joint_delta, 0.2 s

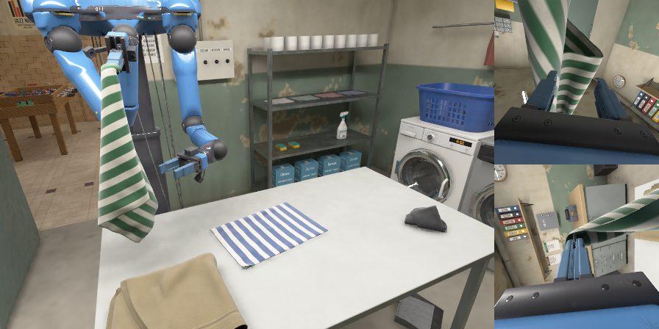R joints -36 32 133 -47 -99 -83, 560 -61 1429, 91 -22 -34, -35 -1 -94, 2. L joints 3 -2 96 88 -63 -86, 534 41 1114, 51 -86 -1, 86 51 0, 60. Torso joints 835. Base. Camera 1386 -47 1476, -85 35 -39, 39 92 -3

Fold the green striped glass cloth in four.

R500500500500500500498 B500500500
